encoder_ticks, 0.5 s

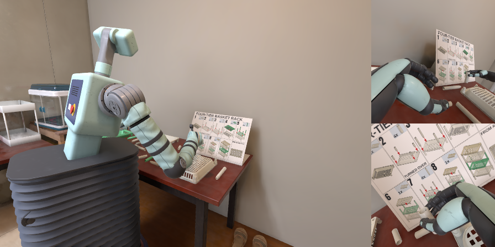R joints 37 25 -24 93 50 -45 95, 609 -48 719, 16 91 -37, 91 -29 -30, 13, tips 13 24 104, 20 50 105, 6 50 105. L joints -6 48 -4 121 110 -25 12, 427 213 756, 15 -91 -37, -99 -11 -13, 36, tips 13 -15 104, 18 -64 105, 3 -63 105. Torso joints 132. Base. Camera -140 -850 1109, 63 74 -24, 77 -64 2
2467,2336,1770,3108,2613,1536,3131,13,13,24,104,20,50,105,6,50,105,1979,2596,1999,3424,3303,1764,2181,36,13,-15,104,18,-64,105,3,-63,105,132,0,0,2048

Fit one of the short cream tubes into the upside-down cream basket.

2431,2318,1816,3056,2611,1611,3146,0,15,35,101,19,44,103,5,46,103,1979,2596,1999,3424,3303,1764,2181,36,13,-15,104,18,-64,105,3,-64,105,132,0,0,2048
